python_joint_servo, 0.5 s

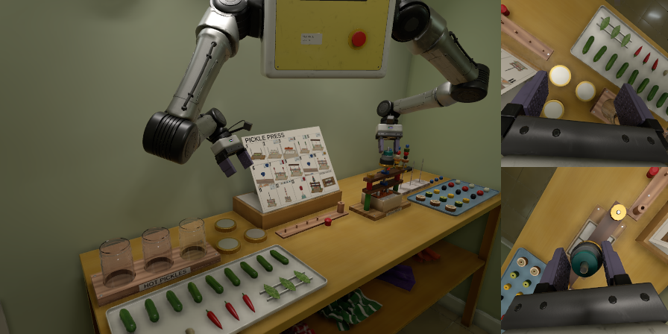R joints 26 60 -54 93 80 -93 39, 344 -404 264, -49 12 -86, 24 97 0, 46. L joints -41 21 1 135 53 -104 76, 93 214 279, -35 -51 -79, -84 55 2, 94. Torso joints 741. Base. Camera -874 232 594, 95 -5 -31, -5 -100 0
right.servo_j([0.462, 1.042, -0.939, 1.617, 1.399, -1.627, 0.686])
right.gripper.move(0.046)
left.servo_j([-0.716, 0.375, 0.020, 2.350, 0.929, -1.815, 1.332])
left.gripper.move(0.094)
torso.move(0.741)
base.move(0.000, 0.000, 0.000)

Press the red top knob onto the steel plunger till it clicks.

right.servo_j([0.477, 1.101, -0.914, 1.762, 1.421, -1.667, 0.755])
right.gripper.move(0.047)
left.servo_j([-0.717, 0.375, 0.021, 2.350, 0.930, -1.815, 1.332])
